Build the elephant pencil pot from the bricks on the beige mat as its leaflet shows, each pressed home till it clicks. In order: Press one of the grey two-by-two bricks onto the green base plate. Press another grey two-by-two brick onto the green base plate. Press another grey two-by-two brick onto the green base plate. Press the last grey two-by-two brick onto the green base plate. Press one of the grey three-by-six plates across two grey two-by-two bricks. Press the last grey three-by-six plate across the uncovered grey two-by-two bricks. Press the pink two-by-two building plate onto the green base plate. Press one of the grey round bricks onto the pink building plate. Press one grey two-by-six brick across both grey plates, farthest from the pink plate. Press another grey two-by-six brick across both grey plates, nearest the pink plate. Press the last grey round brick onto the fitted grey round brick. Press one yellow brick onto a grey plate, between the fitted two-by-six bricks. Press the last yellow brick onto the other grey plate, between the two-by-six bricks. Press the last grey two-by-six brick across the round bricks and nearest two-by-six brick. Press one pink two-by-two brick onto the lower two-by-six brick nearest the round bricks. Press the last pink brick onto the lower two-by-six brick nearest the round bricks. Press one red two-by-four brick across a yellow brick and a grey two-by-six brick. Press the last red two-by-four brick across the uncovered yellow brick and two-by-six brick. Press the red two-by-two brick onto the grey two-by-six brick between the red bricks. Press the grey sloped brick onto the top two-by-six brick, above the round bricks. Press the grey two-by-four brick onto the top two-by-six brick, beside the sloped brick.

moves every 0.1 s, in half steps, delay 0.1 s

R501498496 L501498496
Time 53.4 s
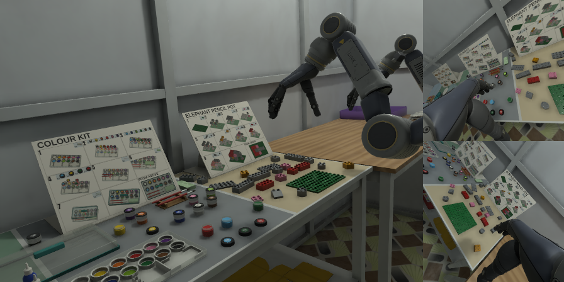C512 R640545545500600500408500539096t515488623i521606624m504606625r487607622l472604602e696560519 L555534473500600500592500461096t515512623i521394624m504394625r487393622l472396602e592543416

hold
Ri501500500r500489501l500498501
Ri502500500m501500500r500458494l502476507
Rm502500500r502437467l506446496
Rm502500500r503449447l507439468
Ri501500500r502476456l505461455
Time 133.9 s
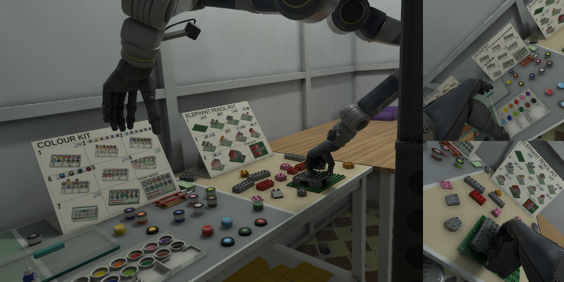C512 R585598517500600500429499571006t517531607i518561608m507543575r490540566l479539559e669503488 L462524406500600500566500425096t515512623i521394624m504394625r487393622l472396602e489452454

Rt501503498i501495498m500500497r500501498l500500499
Rt500499500i500499500m499500500r499500500l500500501
R502502498t500502499i500498499m500500499r500500499l500500499
R502510498t500500501i500503501m500500501r500500501l500500501
R500520498
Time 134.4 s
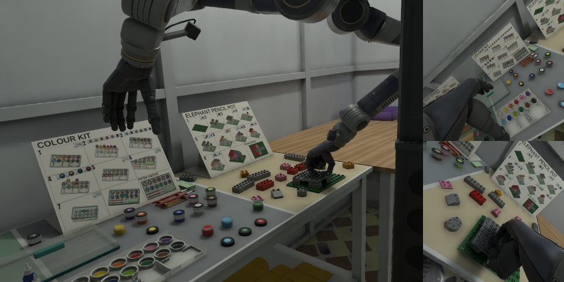C512 R585598517500600500429499571003t518533606i518559607m506543573r490540566l479539559e669503487 L462524406500600500566500425096t515512623i521394624m504394625r487393622l472396602e489452454

R500524498m500500501
R502530498i499503503
R502530498t500498503i499503504e491518502
R502534498i498504504e491520502
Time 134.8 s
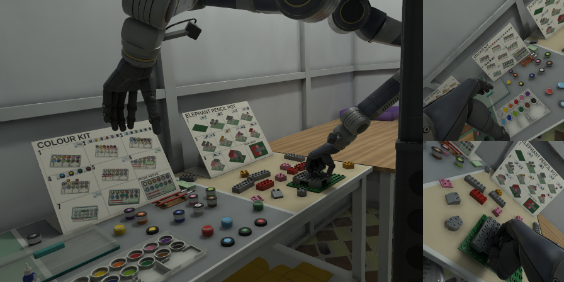C512 R585600517499600501429498571001t517535604i519558604m506543574r490540566l479539560e668504486 L463524406500600500566500425096t515512623i521394624m504394625r487393622l472396602e489452454

R502534498499500496500e488520498
Ri498505506
Rt501496505i498505507
Rt501496506i498505508
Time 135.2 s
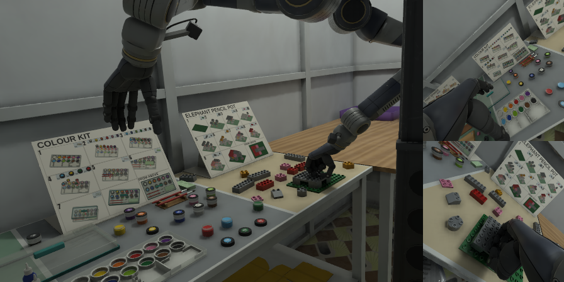C512 R585600517498600500429499571001t517535603i519559604m506543574r490540566l479539560e668505487 L463524406500600500566500425096t515512623i521394624m504394625r487393622l472396602e489452454

Ri498506508
Rt501495507i498507509
Ri498507508
R504524499t501495507
R504514499t501494508i497509509
R502508498i497510509
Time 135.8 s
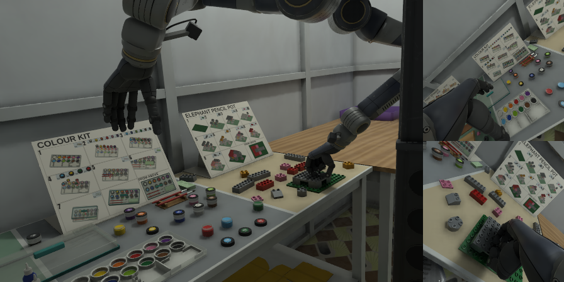C512 R585600517498600500429499571001t517535605i519558606m506543574r490540566l479539560e668504488 L463524406500600500566500425096t515512623i521394624m504394625r487393622l472396602e489453454

R502502498t501492507i497511508
R504500499t502492505
R502494498t502492503i498511504
R493478496500504498500t501488502i498513501
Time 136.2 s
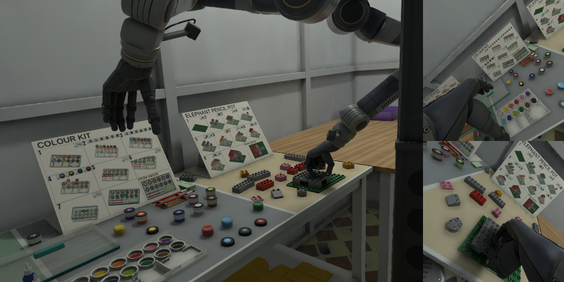C512 R585598517500600500429500571008t518530611i517564612m506543574r490540566l479539560e669503488 L462524406500600500566500425096t515512623i521394624m504394625r487393622l472396602e489452454

R475460491500508500500t500495499i499510498
R445466479500516500500t499501496i501498495e477536485
R417484469500524500500t498505495i501493496e447576471
R403494464500526500500i502492497e426592464
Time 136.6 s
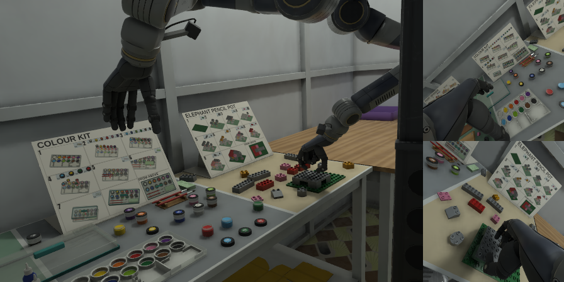C512 R576592514500600500436500577018t518524609i516572610m506543574r490540566l479539560e667506487 L462524406500600500566500425096t515512623i521394624m504394625r487393622l472396602e489452454

R403500464500528500500e412592470
R403504464500528500500t500501499i500498499e403588484
R403504466500528500500
R405504466500526500500
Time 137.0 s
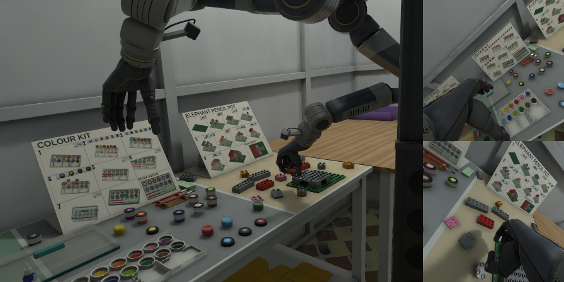C512 R554592506500600500454500589012t517528606i517566608m506543574r490540566l479539560e648526480 L462524406500600500566500425096t515512623i521394624m504394625r487393622l472396602e489452454

R405506464498526500500
R413510466498524500500
R426516475500522500500
R452526484500514500500
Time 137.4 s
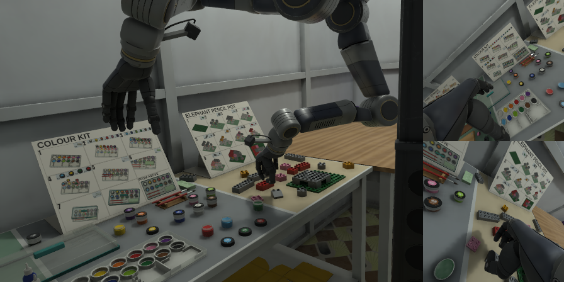C512 R534594499500600501472499596012t517528606i517566608m506543574r490540566l479539560e622541489 L462524406500600500566500425096t515512623i521394624m504394625r487393622l472396602e489452454

R479532494498506500500
R495522495
hold
R503500496500500502500
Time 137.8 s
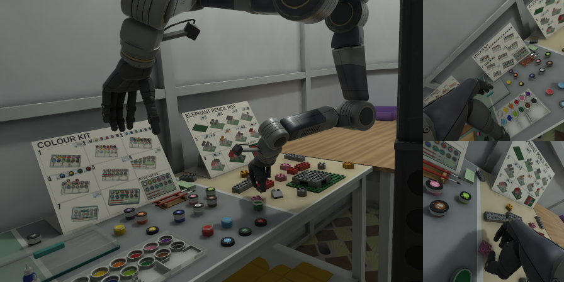C512 R529599497500600500477500597012t517528606i517566608m506543574r490540566l479539560e609544499 L462524406500600500566500425096t515512623i521394624m504394625r487393622l472396602e489452454

hold
hold
hold
hold
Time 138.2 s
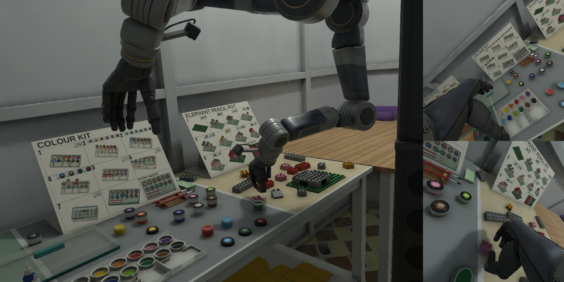C512 R529599497500600500477500597012t517528606i517566608m506543574r490540566l479539560e609544499 L462524406500600500566500425096t515512623i521394624m504394625r487393622l472396602e489452454

hold
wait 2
R502518502
R500538502
R500538502
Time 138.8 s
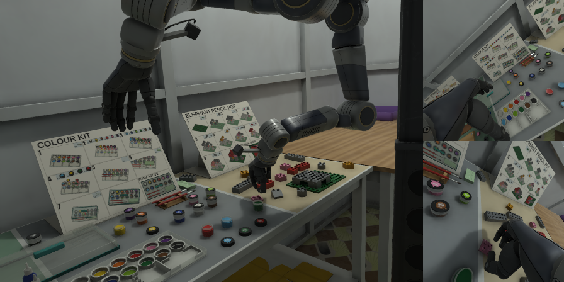C512 R529600497500600500477500597012t517528606i517566608m506543574r490540566l479539560e609544499 L462524406500600500566500425096t515512623i521394624m504394625r487393622l472396602e489452454

R500528502
R502514500
R502504500
hold
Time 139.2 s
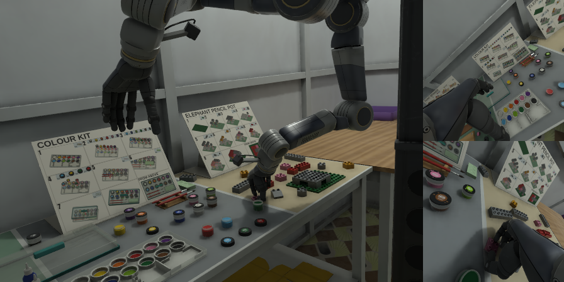C512 R529607498500600501477499597012t517528606i517566607m506543574r490540566l479539560e608544500 L462524406500600500566500425096t515512623i521394624m504394625r487393622l472396602e489452454

Rt500503500i500496500
Rt500504500
Ri500496501
Rt500503500i500501501
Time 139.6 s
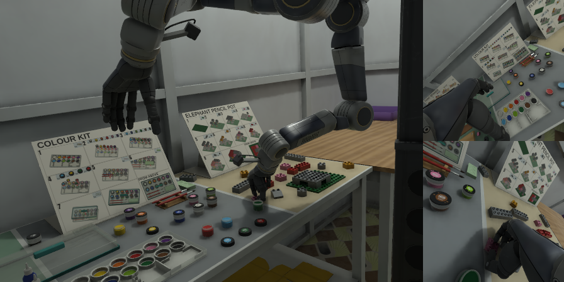C512 R529607498499600501477499597008t517530606i518563607m506543574r490540566l479539560e608544500 L462524406500600500566500425096t515512623i521394624m504394625r487393622l472396602e489452454

Rt500499500i500499500
Rt501502498i501497498m500500498r500500498l500500498
Rt501504497i501494497m500500497r500500497
Rt501505498i501494498m500500497l501500497
Rt501506498i501493498m500500497r500500497
R502496500m500500497r500500497l501501498
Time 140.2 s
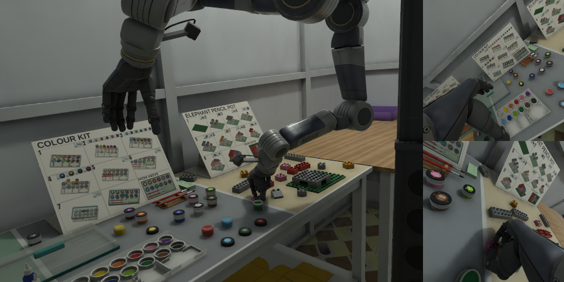C512 R529607498500600500477499597007t517531606i518563607m507543571r490540563l479540557e608544500 L462524406500600500566500425096t515512623i521394624m504394625r487393622l472396602e489452454

R502488498m500500497l500500498
R504468501t500507497i501493497m500500497r500500497l500500498
R507450504500498500500
R530444514498494500500m500500497r500500497l500501498
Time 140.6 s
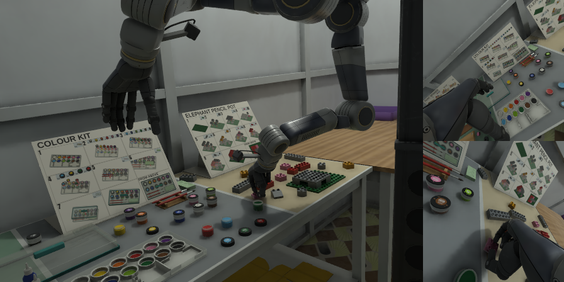C512 R529600498500600500477500597007t518531607i518562608m507543567r491540560l479540554e610544498 L462524406500600500566500425096t515512623i521394624m504394625r487393622l472396602e489452454

R555448530498488500500
R575464544500486500500i501492497m500500497r500501498l500501498
R586484550502484500500
R589496553502482500500
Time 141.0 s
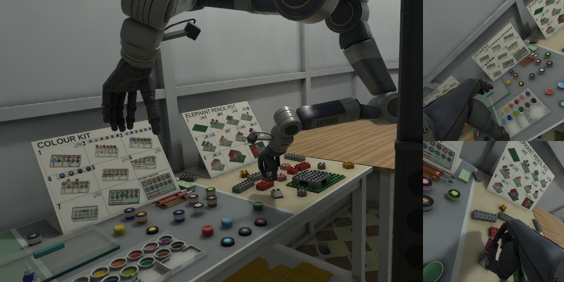C512 R541593505500600499468501595007t517531607i518562608m507543564r491541558l479541552e626539484 L462524406500600500566500425096t515512623i521394624m504394625r487393622l472396602e489452453

R589500553502482500500m500501499r499501499l500501499
R587500552502482500500
R588500550502482500500e574440497
R588500550502482500500m500501500r500501499e571440510
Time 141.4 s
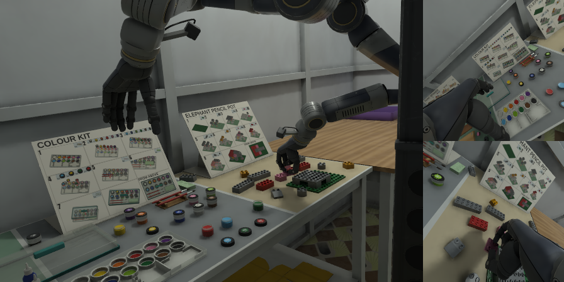C512 R563593518500600499454501589008t517531607i518562608m507544563r490542557l478542551e650523476 L462524406500600500566500425096t515512623i521394624m504394625r487393622l472396602e489452454

R590498551502482500500e567438520
R590498551500484500500e565436532
R588500550500484500500e562434545
R586504550502482500500e556432554
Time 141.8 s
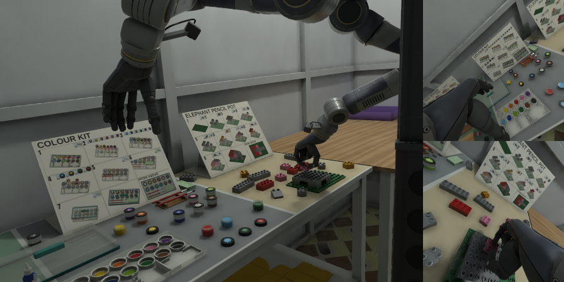C512 R582592529500600499442501581008t517531607i518562608m507545563r490542556l478542551e665509483 L462524406500600500566500425096t515512623i521394624m504394625r487393622l472396602e489452454

R584508550502482500500
R573520543500486500500
R558534534500490500500
R533540517502494500500
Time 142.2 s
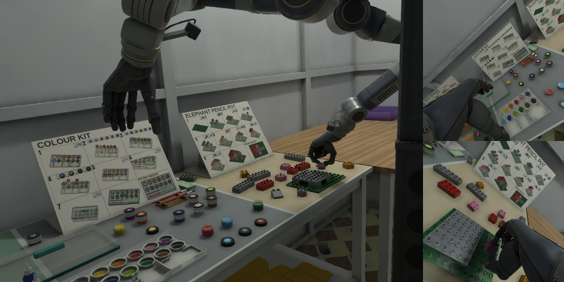C512 R597597539500600500433500574008t517531607i518562608m507545563r490542556l478542551e672498494 L462524406500600500566500425096t515512623i521394624m504394625r487393622l472396602e489452454

R512538502
R502524498
R500508498
hold
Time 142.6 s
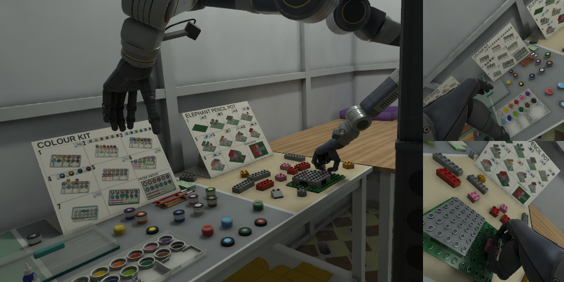C512 R598602539500600501432500573008t517531607i518562608m507545563r490542556l478542551e670502492 L462524406500600500566500425096t515512623i521394624m504394625r487393622l472396602e489452454

hold
hold
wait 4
R500502498498498502500
R500506500497496504500
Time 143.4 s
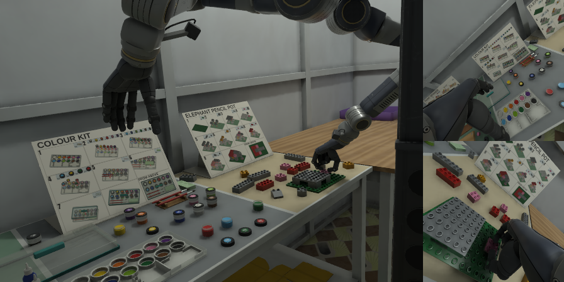C512 R598602539500600500432500573008t517531607i518562608m507545563r490542556l478542551e670502492 L462524406500600500566500425096t515512623i521394624m504394625r487393622l472396602e489452454

R502506500
R502504500
R500504498
R500504498
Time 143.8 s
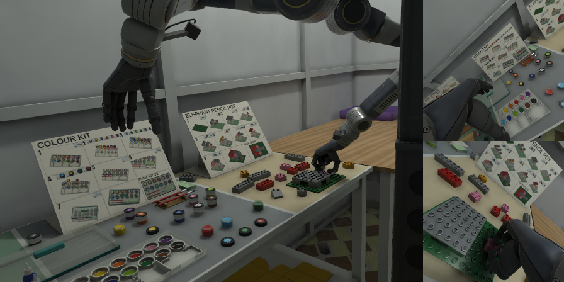C512 R598604539499600499431500572008t517531607i518562608m507545563r490542556l478542551e670502494 L462524406500600500566500425096t515512623i521394624m504394625r487393622l472396602e489452454

R502510498
R502514498
R502518498
R502518498
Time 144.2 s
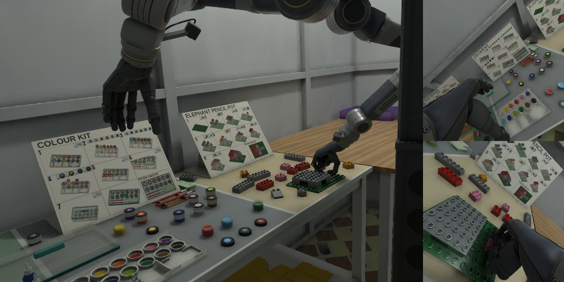C512 R598605539498600500431499572008t517531606i518562608m507545563r490542556l478542551e670503494 L462524406500600500566500425096t515512623i521394624m504394625r487393622l472396602e489452454

hold
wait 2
R502510498
R502504498
R502502498
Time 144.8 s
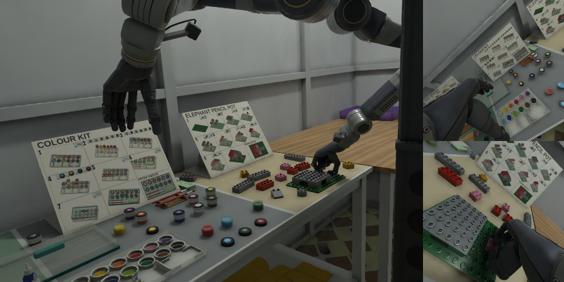C512 R598605539498600500431499572008t517531606i518562607m507545563r490542556l478542551e669503493 L463525406500600500566500425096t515512623i521394624m504394625r487393622l472396602e489452454

R502500498t501506498i501494498r500501500
Rt500502499i500498499r500501500
Rt500499500i500501500r500499500
Rt500497500i500503499r500499500
Rt500496500i500504500
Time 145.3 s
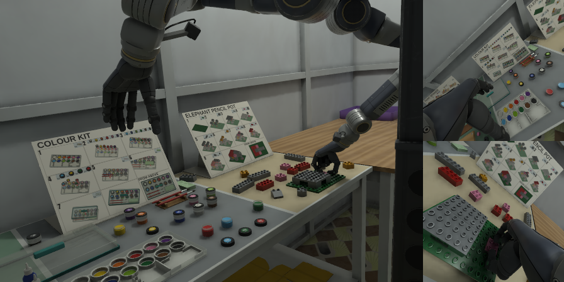C512 R598605539499600499431500572009t517530606i518563607m507545563r490542556l478542551e670503493 L462524406500600500566500425096t515512623i521394624m504394625r487393622l472396602e489452454

Rt500496501
Rt500497500
Ri499502500
R500496500
R500478500
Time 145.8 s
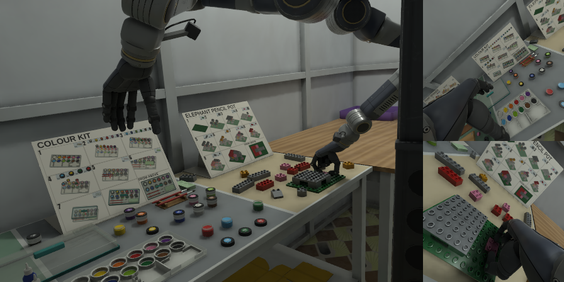C512 R598605539499600499431500572015t517526606i518566607m507545563r490542556l478542551e670503493 L462524406500600500566500425096t515512623i521394624m504394625r487393622l472396602e489452454

R500460498t500501500m500499503r500499502l500499502
R502450498m500500506r500499504
R502446498m500500506l501498505e514466493
R502454498m500500506r500499506l500499504e505480466
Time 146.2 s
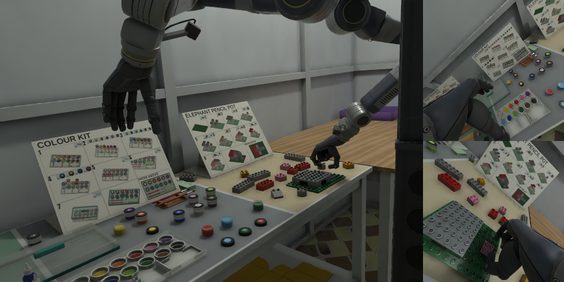C512 R598598539499600499431500572015t518526606i517567607m507544566r490541558l478541553e672497495 L462524406500600500566500425096t515512623i521394624m504394625r487393622l472396602e489452454

R500466498m500499505l500500503e498494451
R500480498m500499504r500500504l500500503e495500466
Rr500500502
Rr500500502
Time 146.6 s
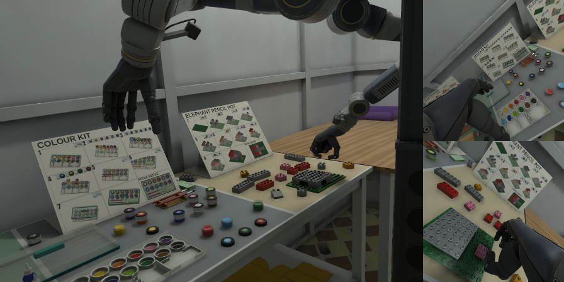C512 R598590539499600499431500573014t518527606i517567607m507544573r490540564l478540557e672495487 L462524406500600500566500425096t515512623i521394624m504394625r487393622l472396602e489452454

Rm500500501
R502500500i500500501l500499501
Rt500497504i500504506m499500504
Rt500487513i500516515m499505522
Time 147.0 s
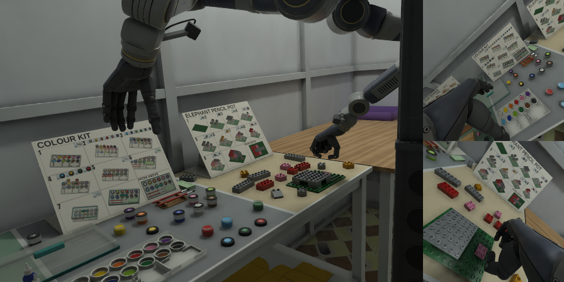C512 R598590539499600499431500572014t518527606i517568607m507543574r490540566l478540559e672495487 L462524406500600500566500425096t515512623i521394624m504394625r487393622l472396602e489452454

Rt499474517i501529516m498527543
Rt499468513i503532509m499552545l501500500
Rt500475505i505518503m500551528
Rt499487499i506505500m503537508
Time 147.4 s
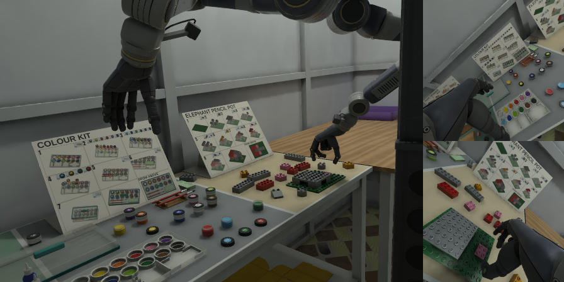C512 R598590539499600499431500572065t517502624i518597625m504567617r490540566l478539559e672495487 L462524406500600500566500425096t515512623i521394624m504394625r487393622l472396602e489452454

Rt498494499i504502500m502518500
Rt498497499i502503499
hold
hold
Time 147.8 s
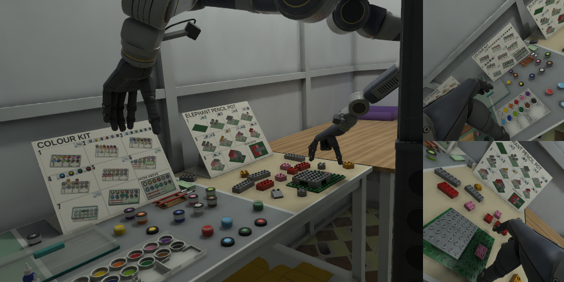C512 R598590539499600499431500572096t515488623i523602625m506605626r490540566l479539559e672495487 L462524406500600500566500425096t515512623i521394624m504394625r487393622l472396602e489452454

hold
R499488496500496500500t500509502i500496501m500496500e496502479
R496476491500494500500t500512502i500488501m500488500e492502460
R494472489502492500500t500513501e490500457
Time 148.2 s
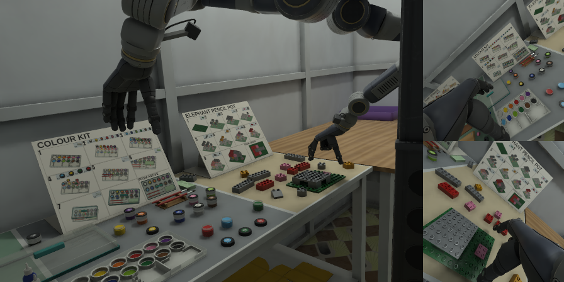C512 R598589539499600499430500572096t515489623i523603625m506605626r490540566l479539559e672495486 L462524406500600500566500425096t515512623i521394624m504394625r487393622l472396602e489452454

R491474486500488500500t500511500m500489500e492500468
R476480469500474500500t500509500i500494499m500488500e495500485
R461488451500458500500t500511500i500491500m500488500e503498507
R455496442500452500500t500511500i500491500m500488500e509498535
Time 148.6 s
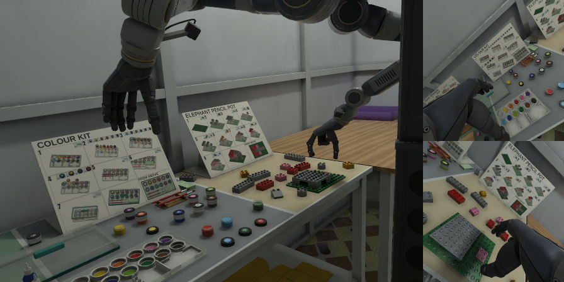C512 R595584535499600499422499563071t515505625i523591626m506590626r490540566l479539559e670495479 L462524406500600500566500425096t515512623i521394624m504394625r487393622l472396602e489452454

R453502439500450500500t500509500i500490500m500495500e513502558
R453504439500448500500t500502500i500496500m500495500e510508569
R453504439500448500500t500502500i500495500m500496500e505514575
R453504439500450500500t500501499i500498499m500498499
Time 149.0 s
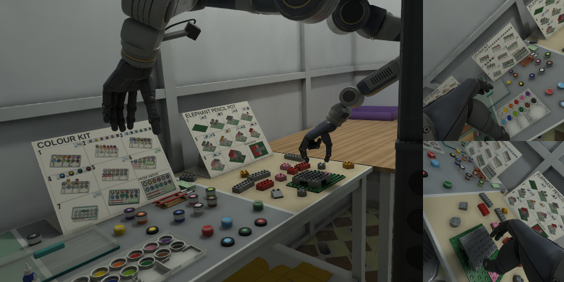C512 R584584522500600499405500530049t515515625i523579626m506580626r490540566l479539559e672496489 L462524406500600500566500425096t515512623i521394624m504394625r487393622l472396602e489452454

R453504439500450500500t500511498i500493499m500494498r500500498l500500499
R453506439500450500500t500502500i500498500m500498500r499500500l500500501
R453510439500450500500t500508499i500495499m500495499r500500498l500500499
R458520447500456502500t500496501i500502500m500502501r500500501l500500501
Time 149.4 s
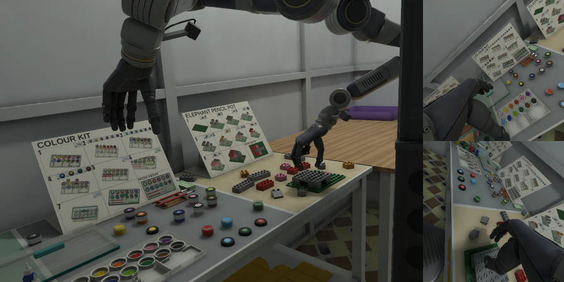C512 R574585509500600500400500492038t515521624i523574625m506574624r490540565l479539559e670503504 L462524406500600500566500425096t515512623i521394624m504394625r487393622l472396602e489452454

R466530454500462502500
R479536471500478500500
R494538491500492500500
R500524498
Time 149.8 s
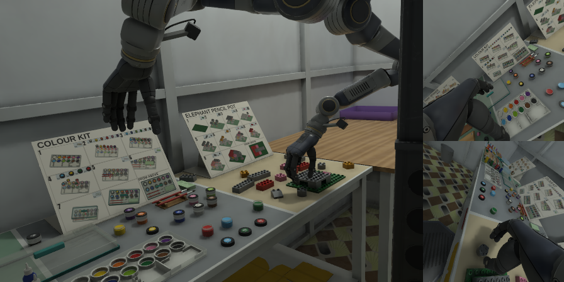C512 R566592499500600500406500465043t515518625i523576625m506576625r490540566l479539560e661513516 L462524406500600500566500425096t515512623i521394624m504394625r487393622l472396602e489452454

hold
R502500498
hold
R502502500
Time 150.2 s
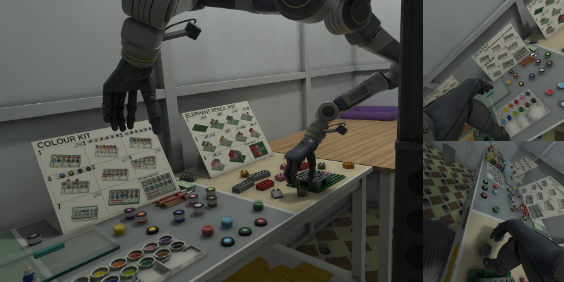C512 R566594499500600500407500464043t515518625i523576625m506576625r490540566l479539560e661514517 L462524406500600500566500425096t515512623i521394624m504394625r487393622l472396602e489452454

R500516500
R500530500
R500534500
R500528498t500505500i500496500m500496500
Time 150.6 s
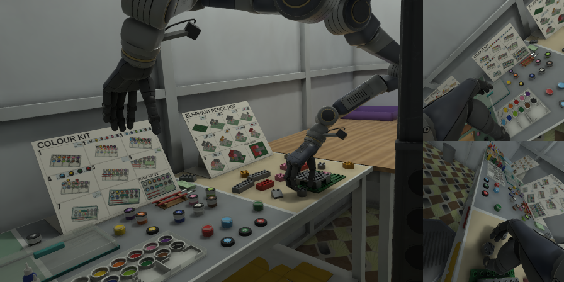C512 R566599500500600500407500464043t515518625i523576625m506576625r490540566l479539560e659515517 L462524406500600500566500425096t515512623i521394624m504394625r487393622l472396602e489452454

R500516498t500512500i500489500m500488500
Rt500512500i500489500m500488500
Rt500505499i500498500m500498499
Rt501516495i499495498m500494497r500501498l500500498
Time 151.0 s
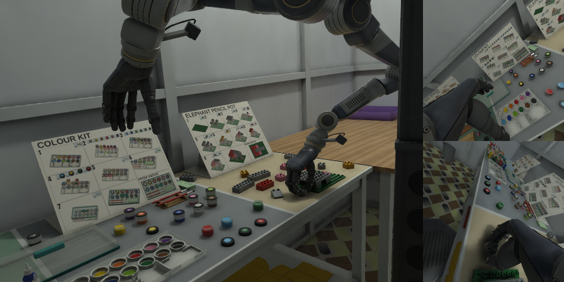C512 R565602499500600500407500464027t515525625i524567626m506568626r490540566l479539560e658516518 L462524406500600500566500425096t515512623i521394624m504394625r487393622l472396602e489452454

Rt502528489i499489496m499488494r500500497l501500497
Rt503532487i498484495m499484493
Rt503532487i498483495m499482493r500500497l501501497
R502498498t503533486i498482494m500481492r500500497
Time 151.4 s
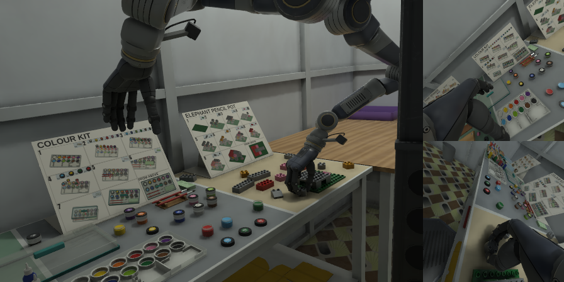C512 R565602500500600500407500464024t516530624i524568625m506568625r490540563l479539557e658516518 L462524406500600500566500425096t515512623i521394624m504394625r487393622l472396602e489452454

R502490498t503532486l500500498
R500480500t503531487i498484495m500483493r500500497l500500498
R500470500t503529489i497486496m499484494l500500498
R504460503500504500500t502527489i497487496m499485494r500501497l500501498
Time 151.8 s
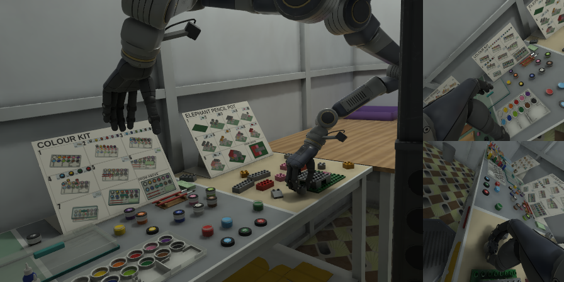C512 R565599500500600500407500464023t515529624i524567625m507568625r490540560l479540554e659516517 L462524406500600500566500425096t515512623i521394624m504394625r487393622l472396602e489452454

R517446516500516500500t502526491m499486495l500501498
R529440530500528500500t502525491i498488496l500501498
R540458543500540500500t502524491r499501498
R547480552500546500500t502524492i499488497m499487495l500501499
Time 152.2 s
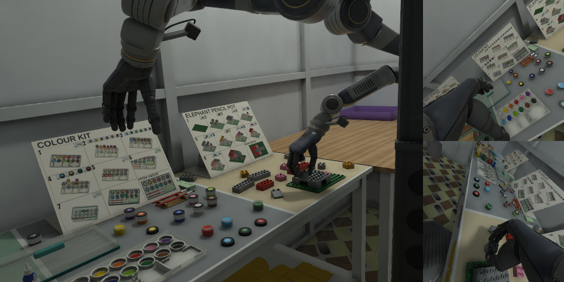C512 R571587506500600500401500484024t515529624i523567625m506568625r490541557l478541552e668506508 L462524406500600500566500425096t515512623i521394624m504394625r487393622l472396602e489452454

R548494555500548500500t502523492r499501499
R546498554500548500500t502524492r500502499
R546500554502550500500
R548500555502550500500
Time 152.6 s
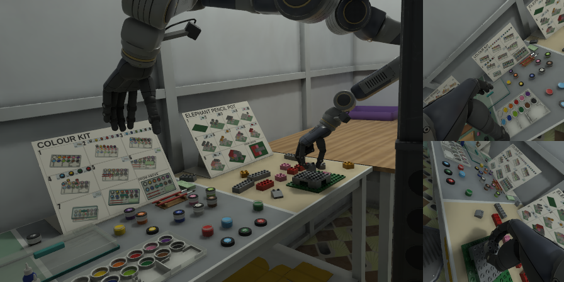C512 R580586517500600500401500516024t515529624i524567625m505568625r490543556l478542551e671500497 L462524406500600500566500425096t515512623i521394624m504394625r487393622l472396602e489452454

R550500553500548500500
R548500555500548498500
R548502555500548498500t502523492
R547508552500548500500
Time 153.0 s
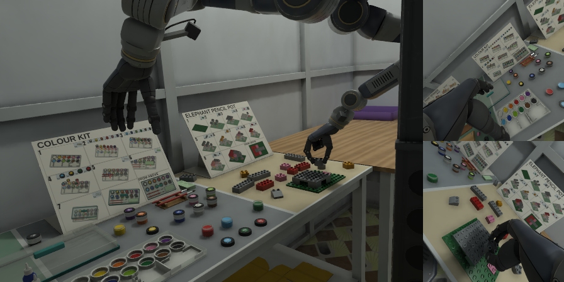C512 R590586529500600500414500551024t515529624i524567625m505568625r490543556l478542551e670498480 L462524406500600500566500425096t515512623i521394624m504394625r487393622l472396602e489452454

R541522547502542500500
R533536537502532500500
R518540520500518500500
R507538506
